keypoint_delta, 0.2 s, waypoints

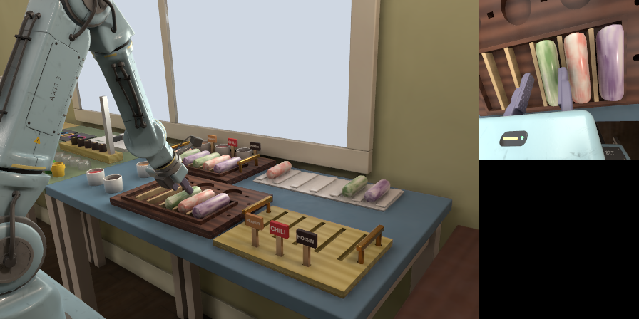R -149 351 923, 34 82 45, 80 0 -61, 42. Base. Camera 415, -1 29 96, 100 5 0

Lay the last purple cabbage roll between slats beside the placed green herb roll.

R519485500501499500501499500 B500500500
